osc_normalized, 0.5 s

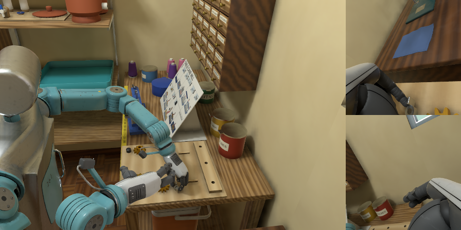R 443 -197 1148, 17 90 -40, 98 -18 2, 96, tips 15 -12 123, 21 106 124, 4 106 125. L 573 -22 866, -1 -1 -100, -64 77 0, 9, tips 15 -30 125, 15 -63 126, 7 -44 74. Base. Camera 393 -677 1616, 20 82 -54, 98 -22 3

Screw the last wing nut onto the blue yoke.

[0.000, 0.000, 0.000, 0.000, 0.000, 0.000, -1.00, 0.000, 0.000, 0.000, 0.000, 0.000, 0.000, 0.000, 0.000, 0.000, -0.001, 0.001, -0.012, 0.000, 0.000, 0.000, 1.00, 0.007, -0.070, -0.024, 0.015, 0.075, -0.027, 0.005, -0.002, -0.017, 0.000, 0.000, 0.000]
